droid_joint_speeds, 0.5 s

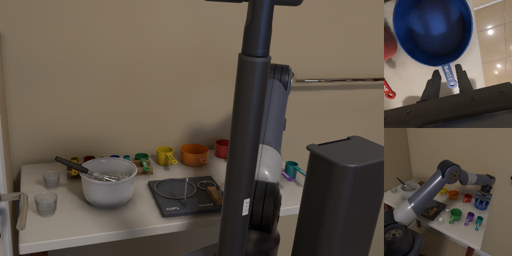R joints 44 57 46 0 78 -33, 495 -427 899, -1 0 -100, -20 -98 0, 30. Torso joints 445. Base. Camera -577 593 1491, 79 -51 -35, -52 -85 7

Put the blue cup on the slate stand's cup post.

[0.00, 0.00, 0.00, 0.00, 0.00, 0.00, 0.92, 0.000, 0.000, 0.000, 0.000]
